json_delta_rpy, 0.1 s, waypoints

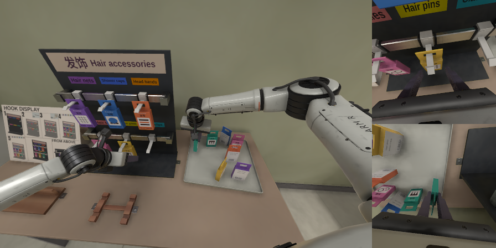R 586 -227 106, 29 -19 -94, 54 84 0, 19. L 578 124 95, 56 -22 -80, -37 -93 0, 74. Base. Head -18 38. Camera 153 -27 578, 75 -24 -62, -31 -95 0

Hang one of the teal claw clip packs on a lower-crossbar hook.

{"right": {"position": {"x": -1.1, "y": 0.8, "z": 73.3}, "rotation": {"roll": 0.0, "pitch": 0.0, "yaw": 0.9}, "grip": 0.12}, "left": {"position": {"x": -41.4, "y": -9.6, "z": 28.9}, "rotation": {"roll": 0.1, "pitch": 0.4, "yaw": -7.1}}, "head": {"pan": 0.6, "tilt": -0.2}}
